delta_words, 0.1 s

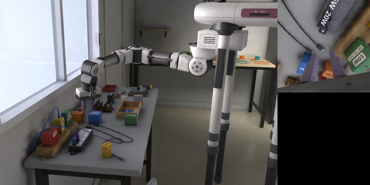R -245 463 1296, -12 97 20, -83 1 -56, 27. Base. Camera 1400, 0 27 96, 100 -1 0

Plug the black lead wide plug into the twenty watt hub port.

R right 1 down 5 away 15 tipaway 6 ccw 6 tipleft 5 B500500500
